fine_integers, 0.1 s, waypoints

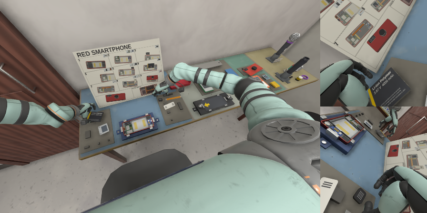R 483 -182 29, -1 0 -100, 26 97 0, 18, tips 14 18 90, 14 61 92, 6 36 62. L 482 205 35, -1 0 -100, -93 38 1, 41, tips 13 -3 99, 12 -76 100, 6 -37 62. Base. Head -20 54. Camera 93 -25 585, 49 -20 -85, -34 -94 2
48346,-18189,2898,-4100,-31070,28,1774,1354,1819,9033,1375,6066,9170,560,3638,6180,48223,20541,3527,17461,-25985,-24,4120,1267,-275,9877,1249,-7641,9954,564,-3670,6204,0,0,0,-3510,9507

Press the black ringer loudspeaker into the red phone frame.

47857,-17988,2085,-3941,-31090,-9,1845,1374,1735,9012,1307,6120,9157,559,3639,6192,48207,20557,3495,17300,-26090,34,4096,1260,-266,9876,1250,-7660,9954,565,-3671,6216,24,11,3,-3423,9433
